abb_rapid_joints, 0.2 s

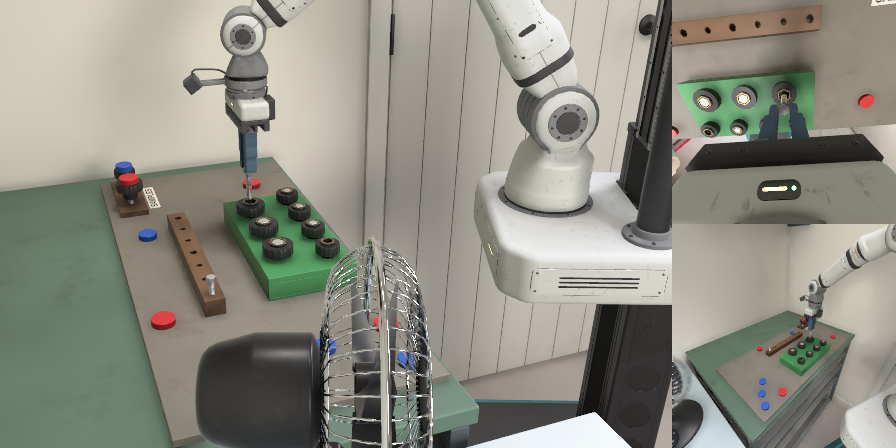R joints -4 26 102 0 51 -17, 584 41 150, 1 1 -100, 37 -93 0, 16. Torso joints 463. Camera 423 1285 658, 1 -89 -45, -100 -1 1
MoveAbsJ [-4.4,26.3,102.5,0.4,50.7,-17.4], vmax, fine, tool0;
g_MoveTo 15.9;
Set_torso [463.3];

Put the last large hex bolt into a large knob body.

MoveAbsJ [-4.4,26.6,102.9,0.4,49.9,-17.4], vmax, fine, tool0;
g_MoveTo 6.9;
